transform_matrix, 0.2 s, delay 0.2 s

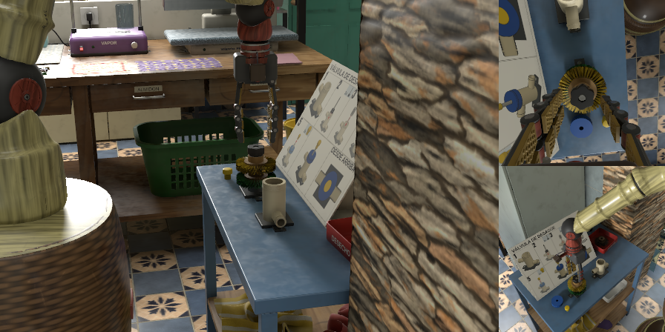R 494 428 145, 0 1 -100, -100 5 0, 55. Camera 229 -1057 588, 16 93 -33, 99 -17 -1
matrix: -0.048 -0.999 0.005 0.494 -0.999 0.048 0.006 0.428 -0.007 -0.004 -1.000 0.145; gripper: 0.055

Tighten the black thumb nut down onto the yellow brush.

matrix: -0.027 -0.979 0.203 0.457 -0.980 0.066 0.187 0.395 -0.196 -0.194 -0.961 0.220; gripper: 0.095
